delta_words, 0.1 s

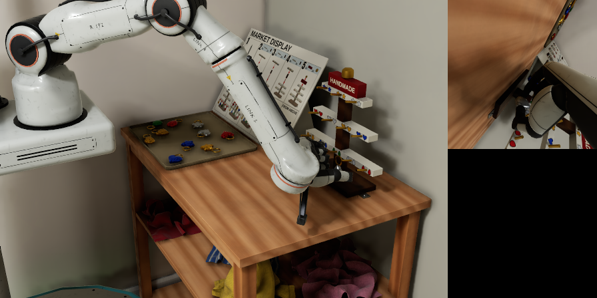R 284 671 1304, 84 30 46, -53 21 82, 13, tips 24 42 154, 25 87 157, 9 64 91, -15 60 82, -31 58 74. Camera 726, -1 42 91, 100 1 0

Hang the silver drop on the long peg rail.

R right 6 down 2 away 3 ccw 2 tipleft 1 close 13t501503499i500496499m500499500r500500500l501499501
